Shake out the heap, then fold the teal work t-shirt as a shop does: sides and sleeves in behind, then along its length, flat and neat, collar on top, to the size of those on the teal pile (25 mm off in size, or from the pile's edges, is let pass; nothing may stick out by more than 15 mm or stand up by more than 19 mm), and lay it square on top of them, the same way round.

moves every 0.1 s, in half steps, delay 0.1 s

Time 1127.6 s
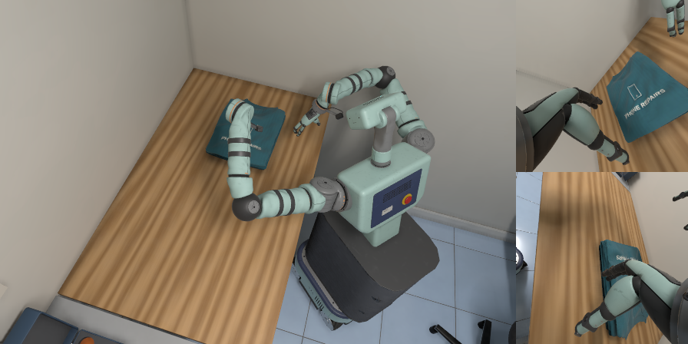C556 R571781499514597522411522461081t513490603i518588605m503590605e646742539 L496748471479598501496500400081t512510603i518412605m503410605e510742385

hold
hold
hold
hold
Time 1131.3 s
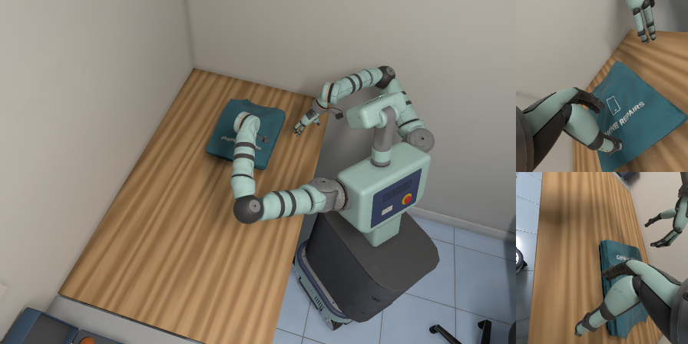C556 R571781500515597522411522461081t513490603i518588605m503590605e646742539 L509772479487599503481501402057t513495605i518426605m503425605e511743383

L520530510499506497500t500496500i500504500m500505500
L520528510499506497500i500502500m500501500
L523530509499506497500t500490500i500506500m500503500
L522530511499506497500t500496500i500504500m500505500
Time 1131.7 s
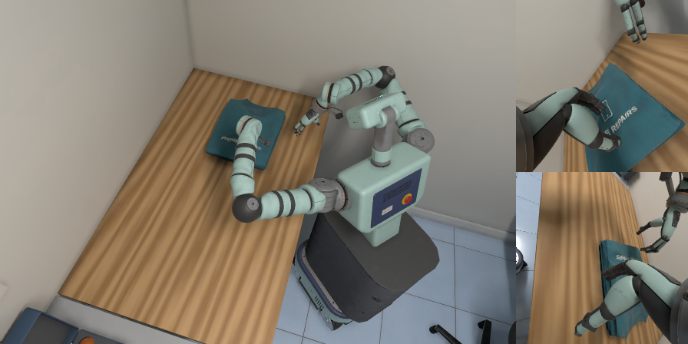C556 R571781500515597522411522461081t513490603i518588605m503590605e646742539 L513779481489599503477500403048t513490605i518430606m503429605e509744385

L522530511499506497500t500496500i500505500
L520528510502506497500t500497500i500505500m500505500
L520528510502506497500i500505500m500505500
L522530511499506497500t500496499m500502499
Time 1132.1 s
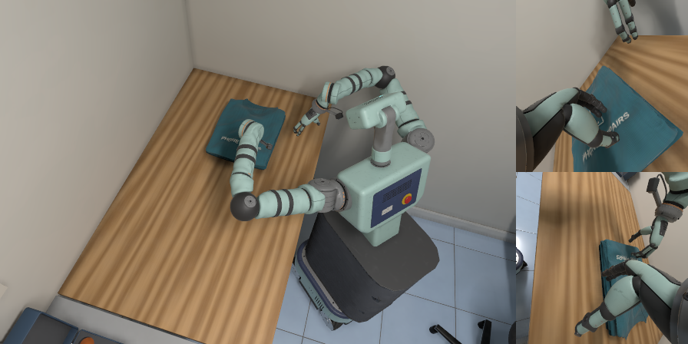C556 R571781500515597522411522461081t513490603i518588605m503590605e646742539 L518787484492600504472501404036t513485605i518437606m503436605e508746387

L522530511499506497500t500499500i500502500m500502500
L520530510499504497500t500499500i500502500
L511528504t501492499i500506499m500503500
L506524501t500499500i500502500m500502500
